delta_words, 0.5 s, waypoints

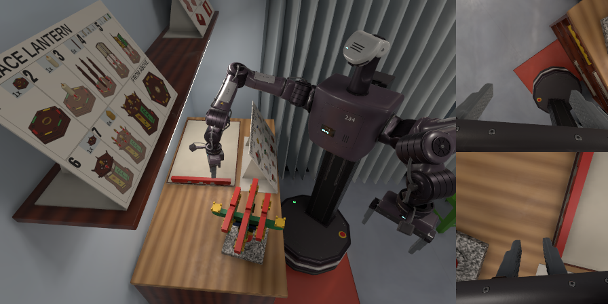R -93 843 742, -8 99 -12, -20 10 97, 30. L 412 628 324, -1 100 -1, -70 0 71, 110. Base. Camera 1806, -2 69 72, 100 3 0

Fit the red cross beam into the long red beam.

R left 46 down 96 away 70 tipaway 6 cw 16 tipright 6 L right 0 B500500500
